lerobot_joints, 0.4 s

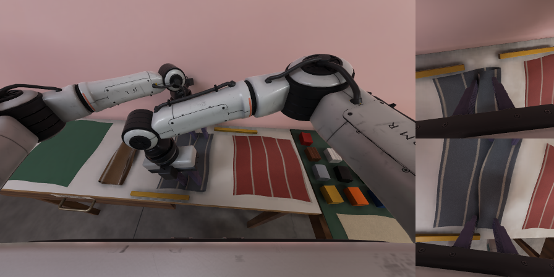R joints 92 -10 -102 91 95 -92 104, 316 54 825, -1 -27 -96, -6 -96 27, 41. L joints 81 23 -87 82 -89 75 -126, 506 30 825, -2 -27 -96, -7 -96 27, 38. Torso joints 309. Base. Head 0 52. Camera 145 0 1271, 61 0 -79, 0 -100 0
{"right_j1.pos": 92.0, "right_j2.pos": -9.8, "right_j3.pos": -102.4, "right_j4.pos": 90.9, "right_j5.pos": 95.4, "right_j6.pos": -92.3, "right_j7.pos": 103.8, "right_grip.pos": 32, "left_j1.pos": 80.8, "left_j2.pos": 23.3, "left_j3.pos": -87.3, "left_j4.pos": 82.3, "left_j5.pos": -89.1, "left_j6.pos": 75.3, "left_j7.pos": -126.4, "left_grip.pos": 29, "t1.pos": 309.4, "forward.pos": 0.0, "left.pos": 0.0, "turn_left.pos": 0.0, "pan.pos": 0.0, "tilt.pos": 52.1}

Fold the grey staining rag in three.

{"right_j1.pos": 90.0, "right_j2.pos": 0.8, "right_j3.pos": -101.2, "right_j4.pos": 103.1, "right_j5.pos": 87.5, "right_j6.pos": -79.8, "right_j7.pos": 106.3, "right_grip.pos": 32, "left_j1.pos": 84.7, "left_j2.pos": 14.0, "left_j3.pos": -93.5, "left_j4.pos": 76.6, "left_j5.pos": -93.6, "left_j6.pos": 83.9, "left_j7.pos": -121.1, "left_grip.pos": 32, "t1.pos": 312.7, "forward.pos": -0.1, "left.pos": 0.0, "turn_left.pos": 0.0, "pan.pos": 0.0, "tilt.pos": 52.1}
